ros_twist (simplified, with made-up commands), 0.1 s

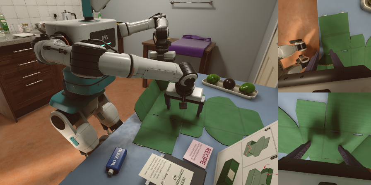R 560 -33 19, 0 51 -86, -100 1 0, 121. L 410 151 58, 11 0 -99, 99 -1 11, 46. Base. Camera 611 -674 438, -34 81 -48, 92 39 1

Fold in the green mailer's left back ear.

right_twist: {linear: {x: 0.000, y: 0.000, z: 0.000}, angular: {x: 0.00, y: 0.00, z: 0.00}}
right_gripper: {position: 0.121}
left_twist: {linear: {x: 0.000, y: 0.000, z: 0.000}, angular: {x: 0.00, y: 0.00, z: 0.00}}
left_gripper: {position: 0.046}
cmd_vel: {linear: {x: 0.000, y: 0.000}, angular: {z: 0.00}}
